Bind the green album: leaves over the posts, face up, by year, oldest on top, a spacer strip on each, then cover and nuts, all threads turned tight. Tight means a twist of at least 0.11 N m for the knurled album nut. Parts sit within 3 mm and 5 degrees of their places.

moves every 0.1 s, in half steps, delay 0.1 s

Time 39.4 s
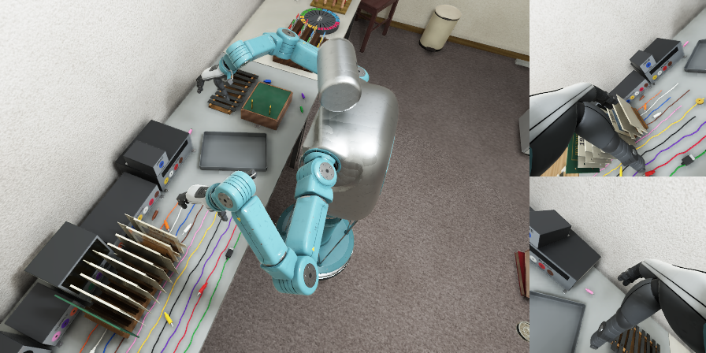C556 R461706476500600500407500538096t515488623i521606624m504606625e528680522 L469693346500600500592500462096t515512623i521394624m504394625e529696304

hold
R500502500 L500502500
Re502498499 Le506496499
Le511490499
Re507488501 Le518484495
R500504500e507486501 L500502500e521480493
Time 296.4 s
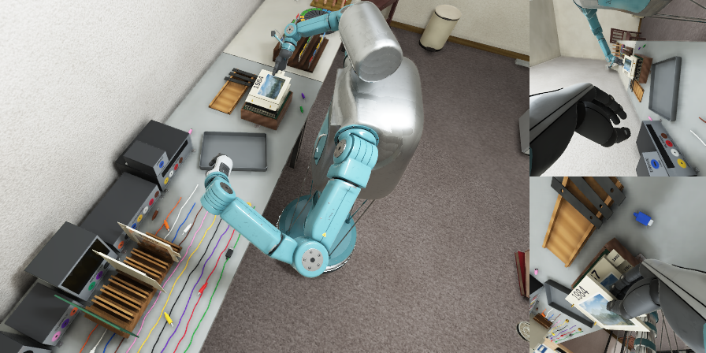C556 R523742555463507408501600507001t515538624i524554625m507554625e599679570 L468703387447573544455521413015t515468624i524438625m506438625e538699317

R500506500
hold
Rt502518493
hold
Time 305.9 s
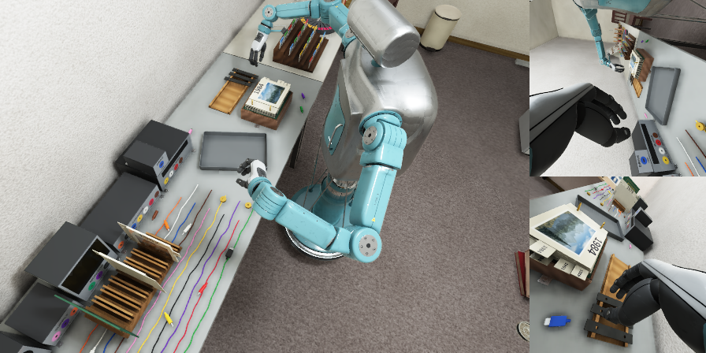C556 R502745583500600500441500419028t515525625i524568626m506568626e579678588 L495703381439572531476521405015t515468624i524438625m506438625e579699328

B481450567
B482455560
B485462551
B488471539
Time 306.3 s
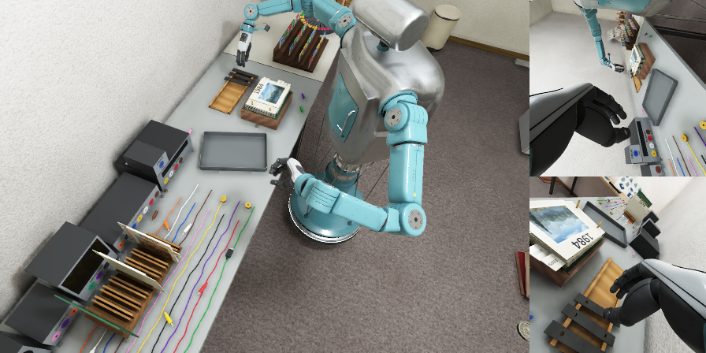C556 R485745581500600500459500409028t515525625i524568626m506568626e560678602 L520703382433572518496521402015t515468624i524438625m506438625e613699347

B492482526
B497492512
hold
hold
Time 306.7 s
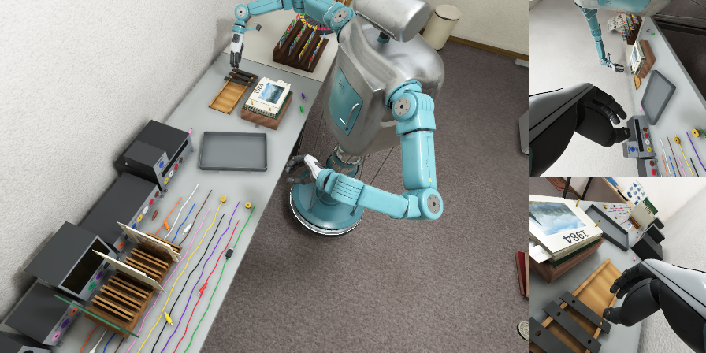C556 R478745579500600500467500406028t515525625i524568626m506568626e551678606 L531703384432572512505520402015t515468624i524438625m506438625e626699357

hold
hold
hold
hold
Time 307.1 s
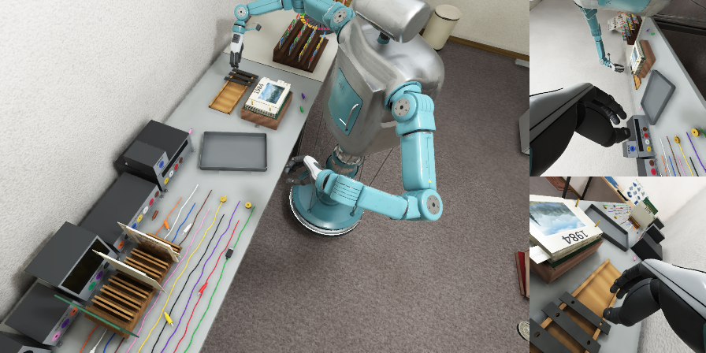C556 R478745579500600500466500406028t515525625i524568626m506568626e551678606 L530703383432573512504521402015t515468624i524438625m506438625e626699357

R500510500
R500524500
R499544498
R499560498
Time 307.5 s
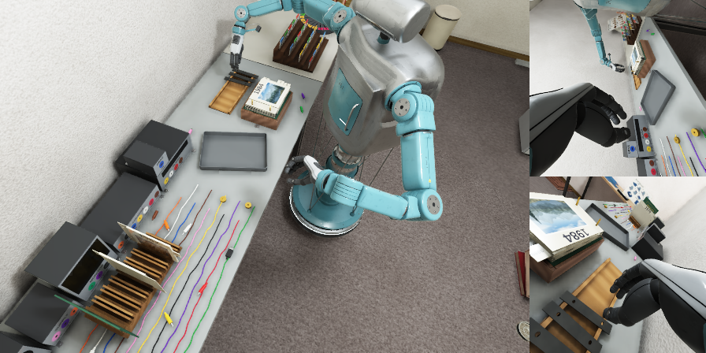C556 R478748579500600500466500406028t515525625i524568626m506568626e550678605 L530703383432573512504521402015t515468624i524438625m506438625e626699357

R501570497
R502570499
R500562500
R500552500
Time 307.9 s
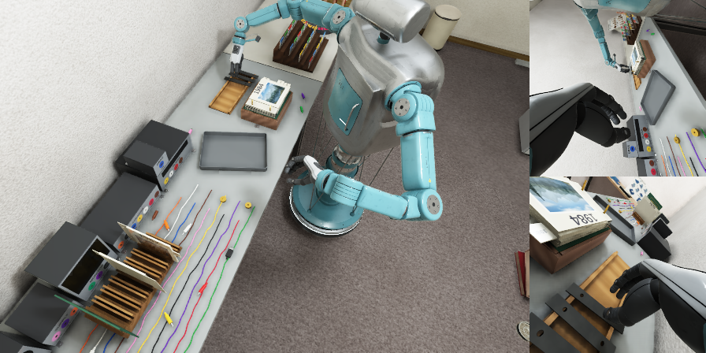C556 R478761578500600500466500406028t515525625i524568626m506568626e548685602 L530703383432573512504521402015t515468624i524438625m506438625e626699357

R501540497
R499530498
R500520500
R500514500
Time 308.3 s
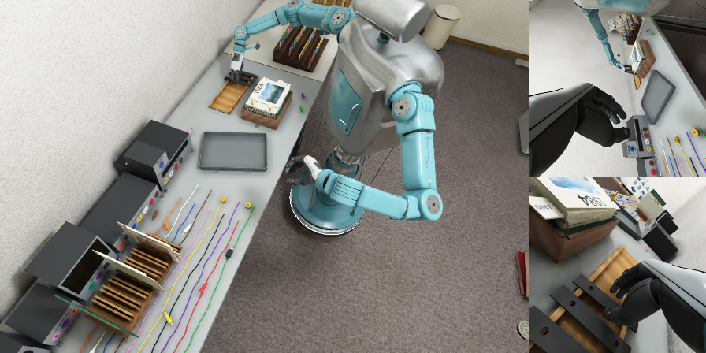C556 R478771578500600500467500406028t515525625i524568626m506568626e546691599 L530703383432573512504521402015t515468624i524438625m506438625e626699357

hold
hold
hold
Rt500507500i500494500m500494500
hold
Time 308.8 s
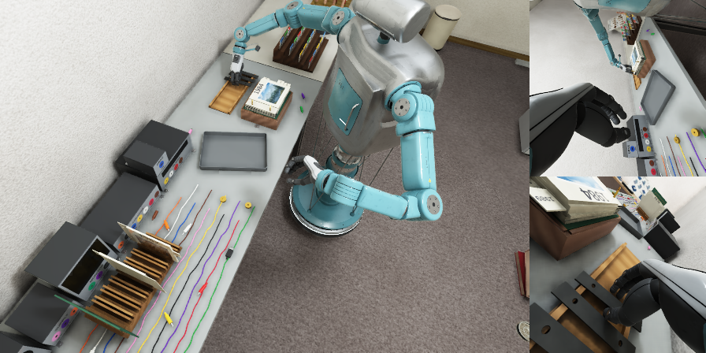C556 R478772578500600500466500406028t515525625i524568626m506568626e545692598 L530703383432573512504521402015t515468624i524438625m506438625e626699357

Ri500494500m500494500
Rt500501500i500496500m500499500
Rt501505498i499497499m500498498
Rt501510497i499496498m500496498
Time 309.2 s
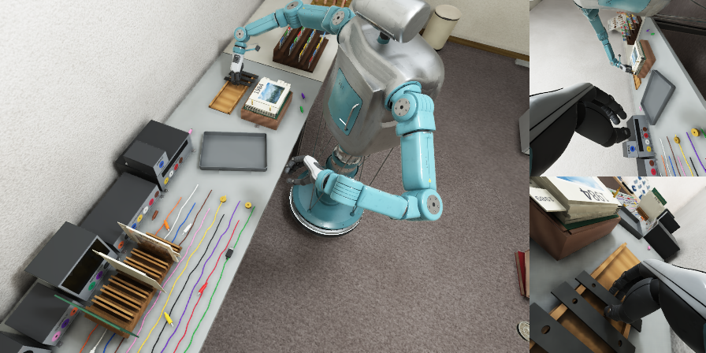C556 R478772578500600500466500406019t515529625i524563626m506563626e545692598 L530703383432573512504521402015t515468624i524438625m506438625e626699357

Rt501513496i499495498m500495498
hold
Rm500495498
hold
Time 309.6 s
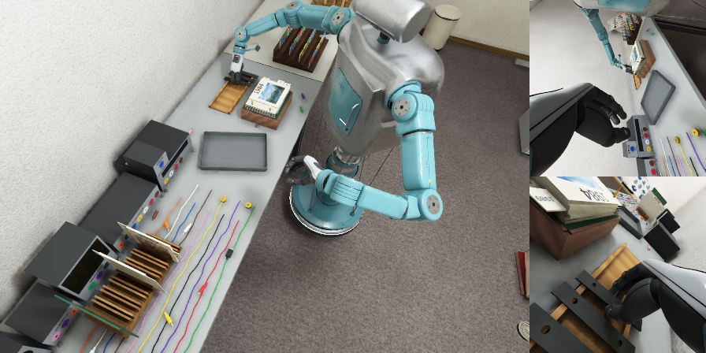C556 R478772578500600500466500406017t515531624i524563625m506563625e545692598 L530703383432573512504521402015t515468624i524438625m506438625e626699357

hold
R502488499
R503474496
R505454488
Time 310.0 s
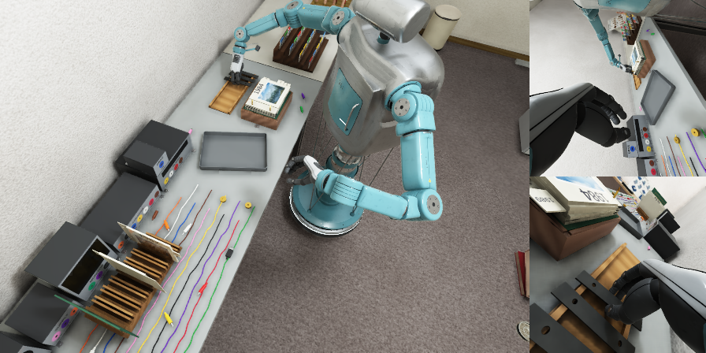C556 R478772578500600500467500406017t515531624i524563626m507563625e546691599 L530703383432573512504521402015t515468624i524438625m506438625e626699357

R510436476
R518422465
R523418454
R528426439
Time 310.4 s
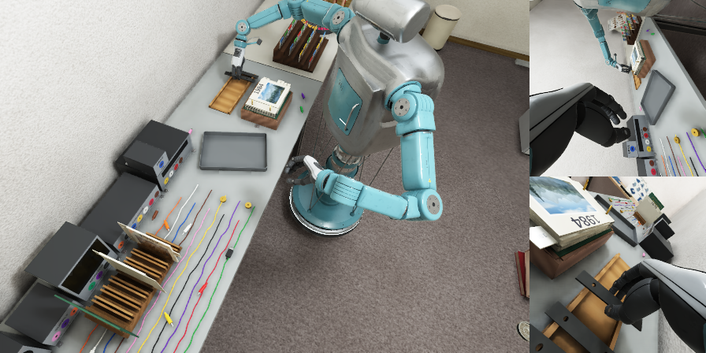C556 R480759574500600500466500406017t515531624i524563626m507563625e550683604 L530703383432573512504521402015t515468624i524438625m506438625e626699357

R533440427499502498500
R539458417
R543470411
R544478405498502501500
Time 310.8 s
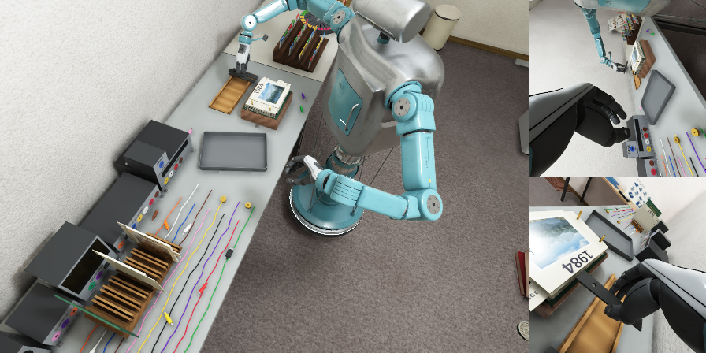C556 R487746559500600500465501406017t515531624i524563626m507563625e555675608 L530703383432573512504521402015t515468624i524438625m506438625e626699357

R546480405
R547482402499502498500
R545484403499502498500
R546488405e473516483
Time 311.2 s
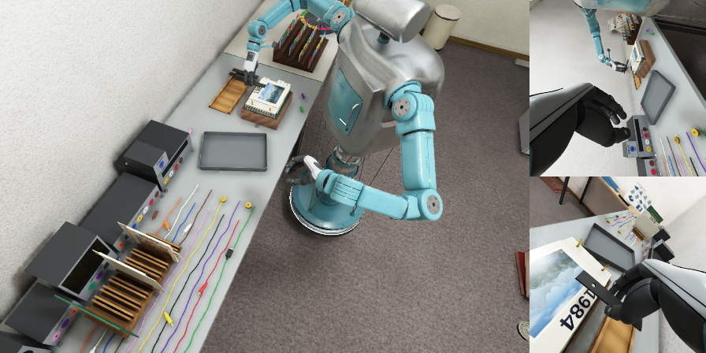C556 R497741538500600500465500407017t515531624i524563626m507563625e554675608 L530703383432573512504521402015t515468624i524438625m506438625e626699357

R544494408500502500500
R539500420
R531510435497502499500
R518512458497502499500
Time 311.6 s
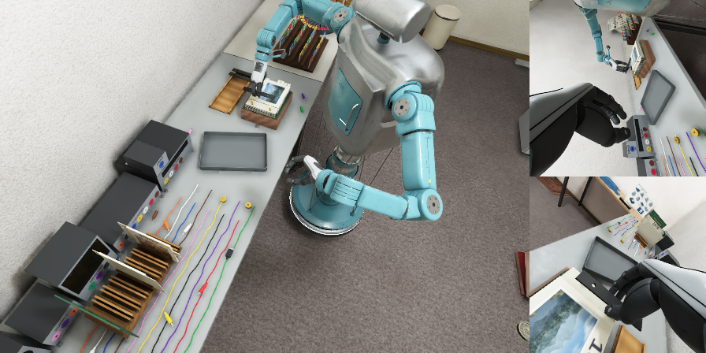C556 R506740519500600501464501407017t515531624i524563626m507563625e548680604 L530703383432573512504521402015t515468624i524438625m506438625e626699357

R511512478
R507508492
hold
hold
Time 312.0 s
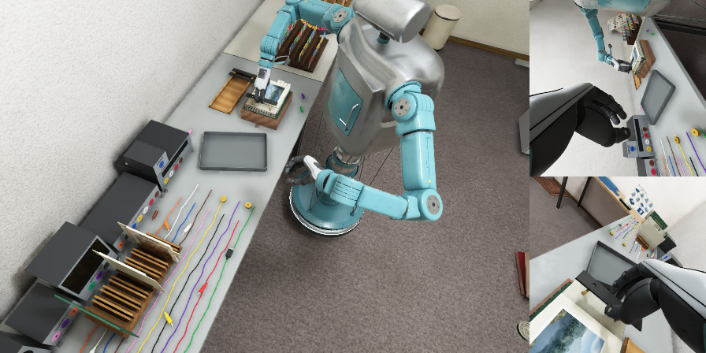C556 R509742513500600500463500407017t515531624i524563626m507563625e545683601 L530703383432573512504521402015t515468624i524438625m506438625e626699357

hold
R498506501
R497512499498502501500
R497514499
R499512498496502502500
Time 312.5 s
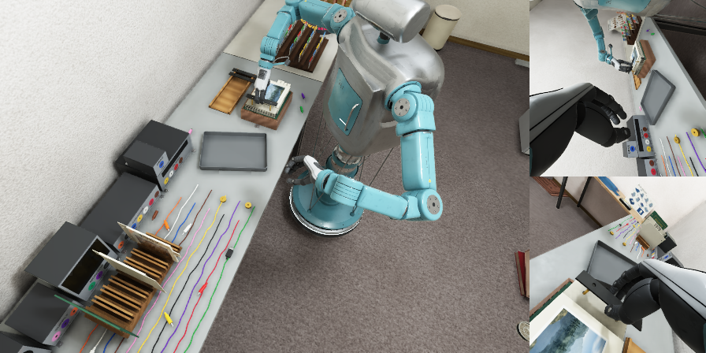C556 R509743513500600499462499407017t515531624i524563626m507563625e546684601 L530703383432573512504521402015t515468624i524438625m506438625e626699357

R500512500498502501500
R500510500
R500512500
R500512500
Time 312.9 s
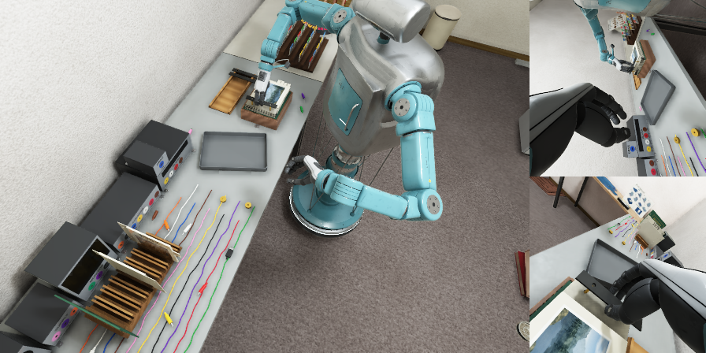C556 R509746513499600498461498408017t515531624i524563626m507563625e546684601 L530703383432573512504521402015t515468624i524438625m506438625e626699357

R499512503
R499510503500498500500
R500508500
R502504495
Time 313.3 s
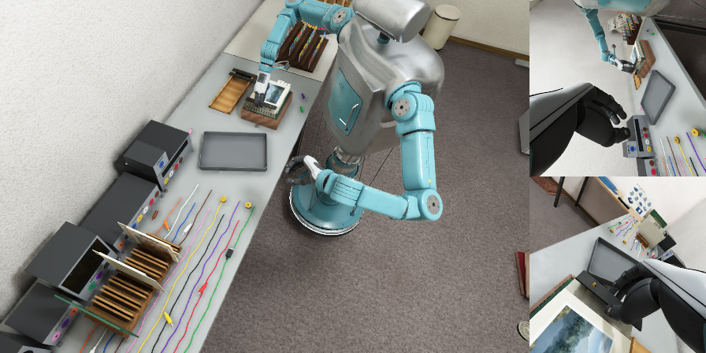C556 R509748513499600498462498408017t515531624i524563626m507563625e546685601 L530703383432573512504521402015t515468624i524438625m506438625e626699357

R504504498500502500500
R501502502500504500500
R498502501
hold
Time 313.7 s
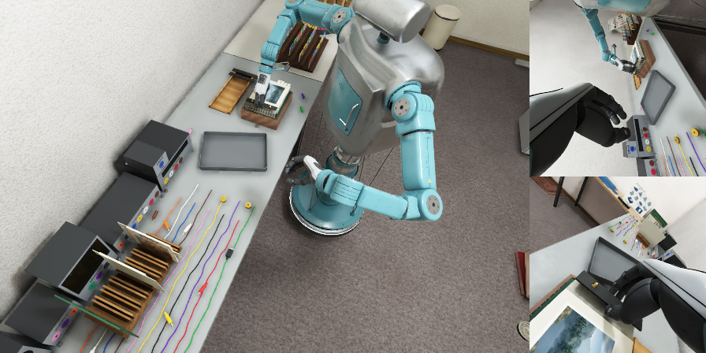C556 R509749513499600498461498408017t515531624i524563626m507563625e546686601 L530703383432573512504521402015t515468624i524438625m506438625e626699357

R497502499
R498502501500498500500
R501500502
Rt502510497m499494498
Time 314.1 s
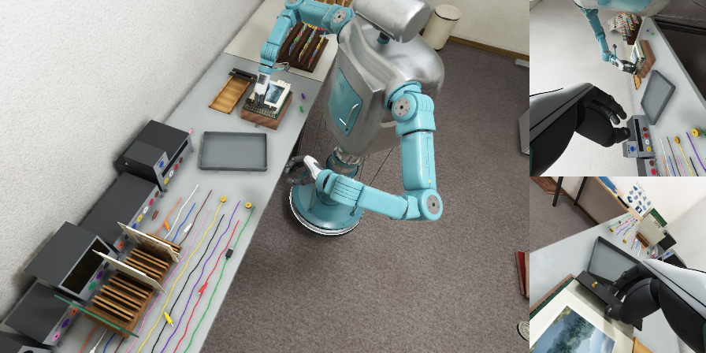C556 R509750513499600498461498408017t515531624i524563626m507563625e546686601 L530703383432573512504521402015t515468624i524438625m506438625e626699357

hold
hold
R500506500
R500510500
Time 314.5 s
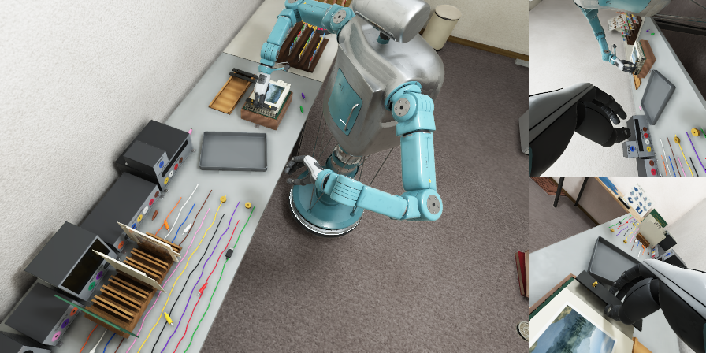C556 R509750513499600498461498408017t515530624i524563626m506563625e546686601 L530703383432573512504521402015t515468624i524438625m506438625e626699357

R500512500
R500512500t501508499i499496499m500496499
Rt500503500i500499500m500499500
Rt500499500i500501500m500501500
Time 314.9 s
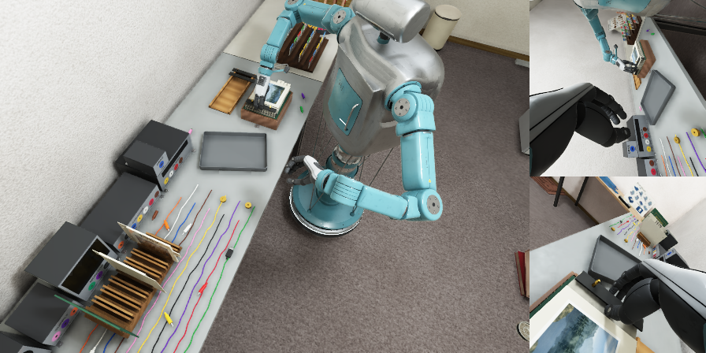C556 R509752513499600498461498408018t515530624i524563626m506563625e546687600 L530703383432573512504521402015t515468624i524438625m506438625e626699357

Ri500501500m500501500
Rt500498500i500502500m500502500
Rt500497500i500502500m500502500
Rt500495500i500503500m500503500
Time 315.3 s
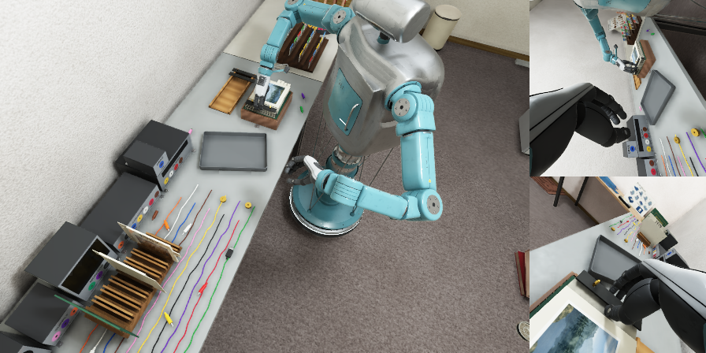C556 R509752513499600498461498408020t515530624i524565626m506566626e546687600 L530703383432573512504521402015t515468624i524438625m506438625e626699357

Rt500495500
Rt500495500
Rt500495500
R500500500m500500499
R500488500
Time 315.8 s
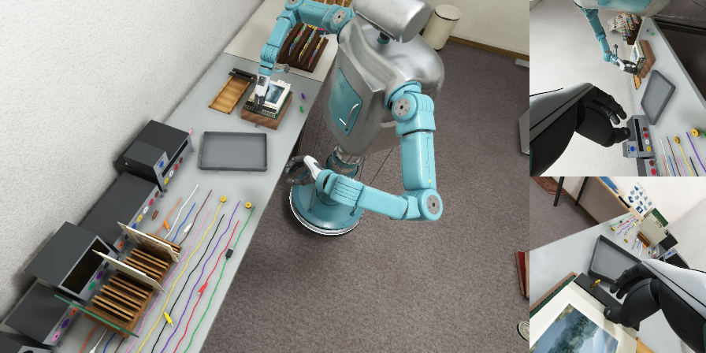C556 R509752513499600498461498408026t515527624i524568626m506568626e546687600 L530703383432573512504521402015t515468624i524438625m506438625e626699357

R501472502
R501458502t500499501i500501500
R500454500t500502501
R499468498
